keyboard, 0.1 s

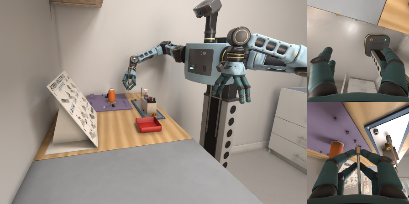R -179 296 1347, -13 78 -62, 98 1 -19, 8, tips 19 -11 130, 19 13 131, -19 5 130, -19 -5 130. L 308 187 726, 0 100 0, -51 0 86, 112, tips 19 66 131, 19 -66 131, -19 -66 131, -19 66 131. Base. Camera 406, 1 29 96, 100 -2 0

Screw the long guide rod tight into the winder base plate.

R> d11 f9 s6 q2 x8
